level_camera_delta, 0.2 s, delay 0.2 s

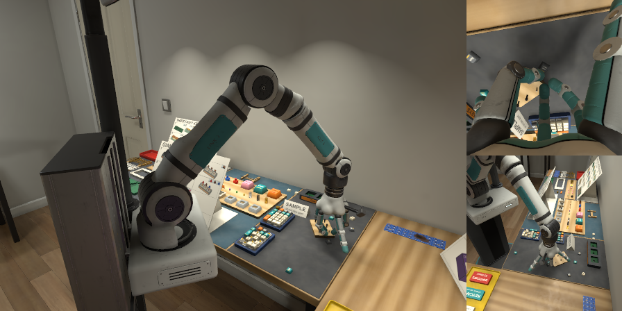R 326 597 844, 0 100 0, -98 0 20, 13, tips 0 -13 142, 110 -35 132, 9 12 143, -9 13 143, -109 -36 133. Base. Camera 644, -1 34 94, 100 2 0

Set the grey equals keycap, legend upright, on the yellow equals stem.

R500505500501500499514t500491505i504498496m504505504r497504504l495499497 B500500500
